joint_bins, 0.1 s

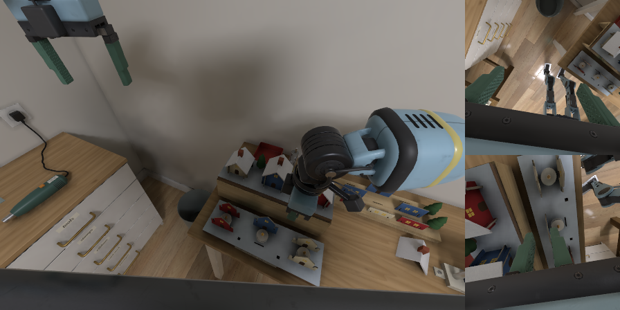R joints 109 39 -104 125 -93 78 18, 357 -139 983, 1 1 -100, -93 38 -1, 24. L joints -17 145 41 88 135 -87 31, 471 287 1261, 1 0 -100, 0 -100 0, 110. Torso joints 491. Base. Camera 129 4 1415, 69 3 -72, 5 -100 0

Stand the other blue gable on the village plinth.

129 144 127 135 126 129 119 56 128 128 128 128 128 128 128 255 128 128 128 128
